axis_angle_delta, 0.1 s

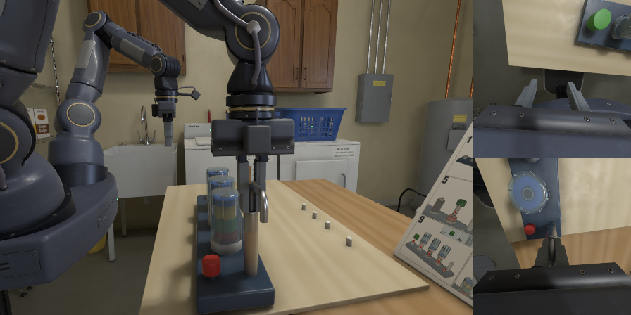R 429 -321 153, 0 -2 -100, 99 -12 0, 9. L 321 149 198, 0 0 -100, -6 -100 0, 54. Base. Camera 315 -646 280, 27 95 -17, 96 -27 0

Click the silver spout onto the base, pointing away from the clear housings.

right position: 0.0 0.1 0.1; rotation: -0.93 0.36 0.09 0.5; gripper: 0.0
left position: 0.1 0.0 0.1
base: 0.0 0.0 0.0
